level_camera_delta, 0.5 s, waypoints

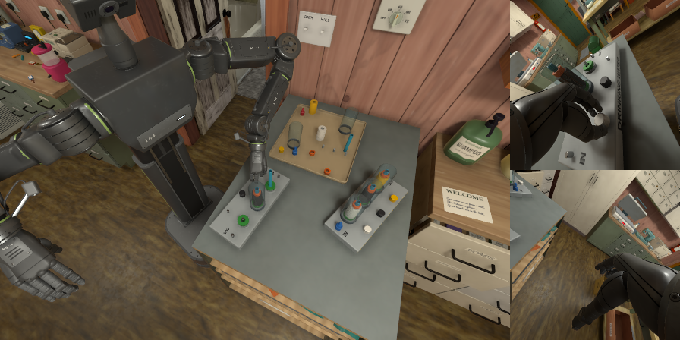R -402 477 111, 0 100 0, 75 0 -67, 81, tips 13 -10 103, 18 89 104, 3 90 105, -11 90 102, -24 88 86. L -29 737 494, 0 100 0, 3 0 100, 22, tips 12 -20 104, 21 -55 106, 6 -55 106, -9 -35 47, -18 -35 43. Base. Camera 1651, -3 81 58, 100 4 0

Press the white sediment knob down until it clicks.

R500500501t500500500 L500484500500500500506t500501500i499495500m500496500r500501506l500501506 B500500500
